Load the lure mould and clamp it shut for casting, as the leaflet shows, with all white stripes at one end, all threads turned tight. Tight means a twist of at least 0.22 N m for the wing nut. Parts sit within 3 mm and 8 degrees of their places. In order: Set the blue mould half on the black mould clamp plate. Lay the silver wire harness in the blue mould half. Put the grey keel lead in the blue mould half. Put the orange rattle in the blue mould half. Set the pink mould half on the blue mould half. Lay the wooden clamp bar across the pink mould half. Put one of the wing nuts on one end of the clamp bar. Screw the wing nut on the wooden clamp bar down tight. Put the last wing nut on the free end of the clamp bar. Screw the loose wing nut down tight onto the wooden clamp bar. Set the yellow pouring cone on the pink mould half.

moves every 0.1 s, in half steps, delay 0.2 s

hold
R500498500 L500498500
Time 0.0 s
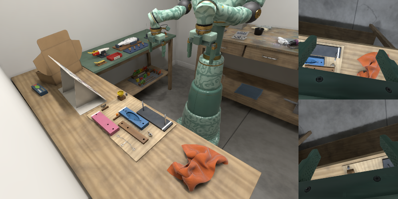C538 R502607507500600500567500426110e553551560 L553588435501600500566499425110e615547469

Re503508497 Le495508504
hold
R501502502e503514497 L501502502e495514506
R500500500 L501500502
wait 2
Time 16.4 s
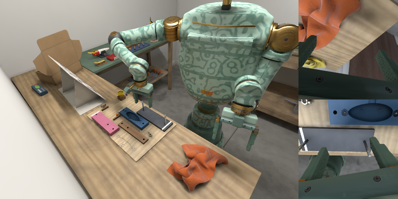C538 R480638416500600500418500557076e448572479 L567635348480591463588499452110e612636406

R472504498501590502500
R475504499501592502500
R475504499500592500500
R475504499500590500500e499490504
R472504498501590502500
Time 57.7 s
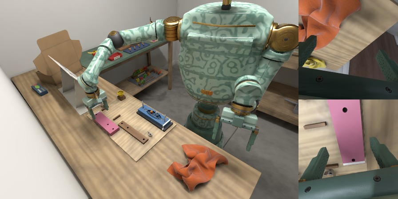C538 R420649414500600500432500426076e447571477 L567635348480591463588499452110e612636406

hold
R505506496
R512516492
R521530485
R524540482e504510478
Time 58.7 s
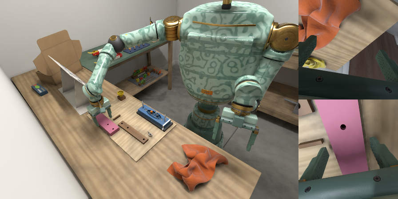C538 R423660410500600500430500429076e448574471 L567635348481591463588499452110e613636406

hold
R500498500
R500500500500500500473
R500500500
hold
hold
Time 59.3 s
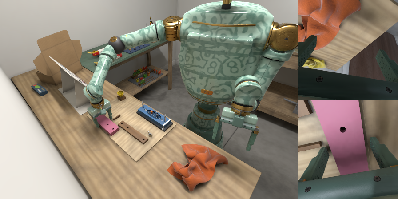C538 R423662410500600500430500429076e449576470 L567635348480591463588499452110e613636406

hold
hold
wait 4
R502484499
R504468501500496500500
R513456502500482500500
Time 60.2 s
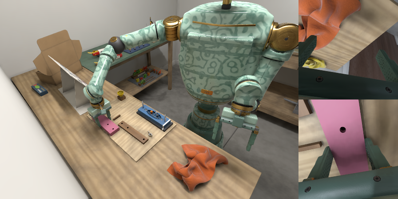C538 R423662410500600500430500429057e449576470 L567635348480591463588499452110e613636406

R526454505500466500500
R541454504500448500500
R552460505499434498500
R558462505499426498500
R561462507500424500500
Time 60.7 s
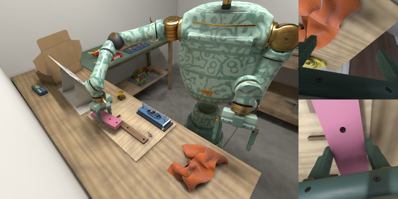C538 R428652410499600500448499415057e448572475 L567635348480591463588499452110e613636406

R561462507502424499500
R561460507501424498500
R560462505499424498500
R560466505500424500500
R561472507500424500500
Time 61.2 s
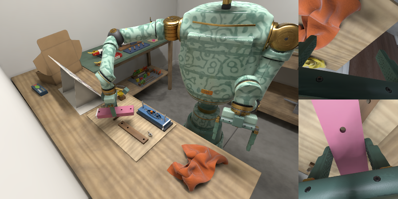C538 R444643412500600500513500401057e447569481 L567635348481591463588499452110e613636406

R561480507502422499500e499494502
R561490507501424498500e499494496
R560496505499424498500
R560498505499424498500
R561498507500424500500
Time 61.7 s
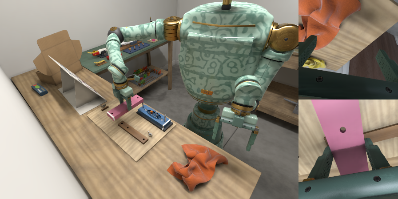C538 R459637413499600500574500433057e447567483 L567635348480591463588499452110e612636406

R559498507500426500500
R559496507500426500500
R559496507500424500500
R560498505500424500500
R558498505500424500500
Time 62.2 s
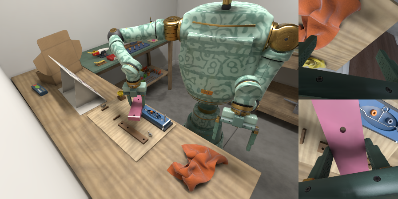C538 R474637415500600499600500495057e447569480 L567635348481591463588499452110e612636406

R558498505499426498500
R552498507500434500500
R543500506500446500500
R528506504500466500500
R515510502501482498500
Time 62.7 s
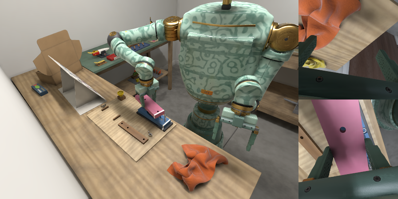C538 R489637416500600499581501558057e448571474 L567635348481591463588499452110e612636406

R507508502
R502502501500498500500
hold
hold
R500500500
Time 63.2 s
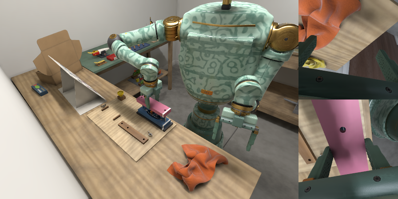C538 R493639416500600500570500572057e448573472 L567635348481591463588499452110e612636406

R499504498
R500508500
R500508500
R500504500
hold
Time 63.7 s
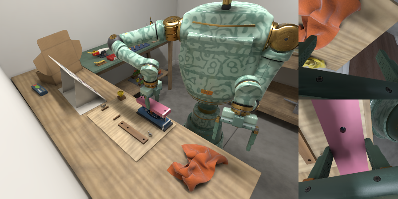C538 R493640416500600500570500572057e448574471 L567635348480591463588499452110e612636406

hold
R502502501498500501500
R502504501497500503500
R503508503497500503500
R503508503497500503500
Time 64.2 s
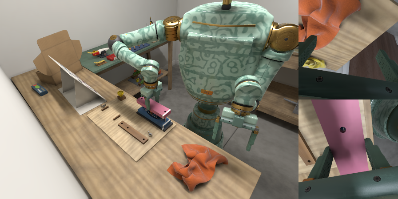C538 R493642416500600499570501571057e448574471 L567635348480591463588499452110e612636406

R503508503
R502508501
R502510501e499498496
R502510501
R503506503
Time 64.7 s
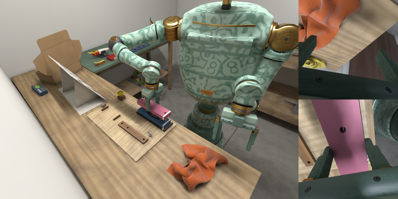C538 R493644416497600497570504571057e449576472 L567635348481591463588499452110e612636406

hold
hold
R501504502501500498500
R501512502503500497500
R500522500503500497500
R500528500503500497500
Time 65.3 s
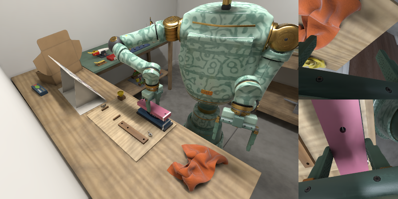C538 R493646416498600497570503571057e449576471 L567635348480591463588499452110e612636406

R500526500
R500520500
R501512502
R500504500
R500500500
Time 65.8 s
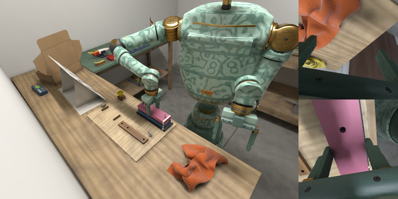C538 R493653416500600500570500571057e449579470 L567635348481591463588499452110e612636406

hold
hold
R502500501500500500516
hold
hold
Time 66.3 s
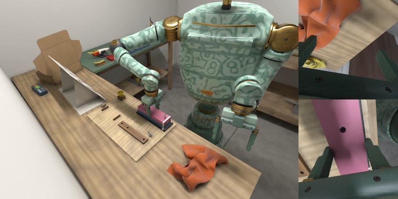C538 R493654416500600499570500571057e449580470 L567635348480591463588499452110e612636406

R500498500
hold
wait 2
R498488499
R494476495
R483470484
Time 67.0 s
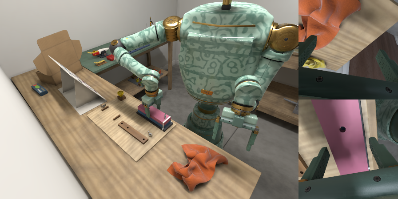C538 R493654416500600500570500571073e449580470 L567635348480591463588499452110e612636406

R468474470500498500500
R448486451
R435496438500496500480
R429504430
R429508430501498502500
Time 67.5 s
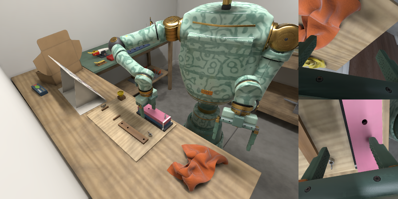C538 R485648408500600500569500572073e449576469 L567635348480591463588499452110e612636406

R435514438501498502500
R445518450
R462516465498498501500
R479510479
R491504490
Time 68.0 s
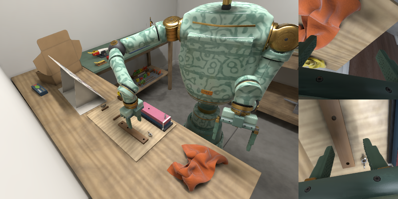C538 R468651393500600501568499573053e451578461 L567635348481591463588499452110e612636406

hold
hold
hold
R497512505
R493528506
R490546507
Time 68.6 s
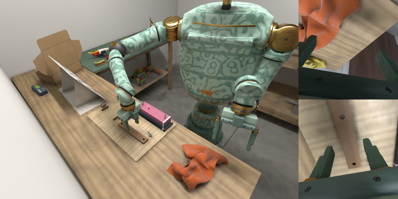C538 R466652391500600500567500574053e451579459 L567635348480591463588499452110e612636406

R492554507
R495544506
R501528502
R502512499
R500504500
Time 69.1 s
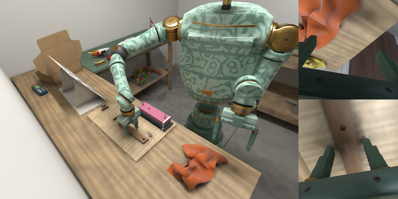C538 R464663392500600500568500574053e452584459 L567635348481591463588499452110e612636406

hold
hold
R502498499500502500472
hold
hold
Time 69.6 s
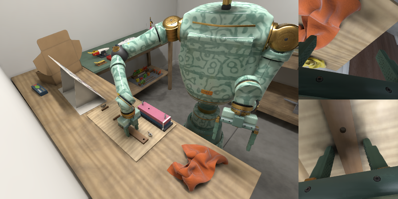C538 R464665392500600500567500574053e453585459 L567635348480591463588499452110e612636406

hold
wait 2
R501486502
R501472502
R506458507
R517450514
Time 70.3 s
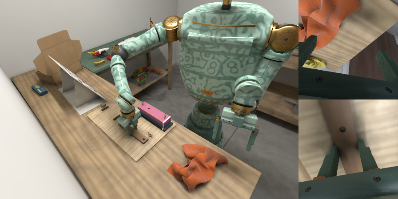C538 R464664392500600500568500573035e453585459 L567635348481591463588499452110e612636406

R533446528
R551448543
R562448552502502499500
R565446558502504499500
R568448559
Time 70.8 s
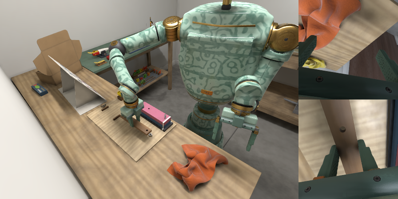C538 R471651398500600499568501573035e450579465 L567635348480591463588499452110e612636406

R570456558502502499500
R564472554502502499500e497482509
R556490546
R538506530
R520512517
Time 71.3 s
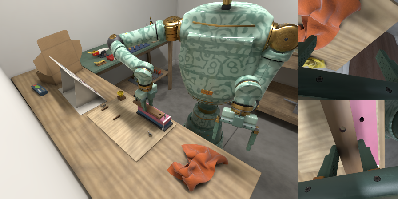C538 R488640412499600500570501571035e448573471 L567635348480591463588499452110e612636406

R508510506500502500500
hold
R502500499500500500500
hold
hold
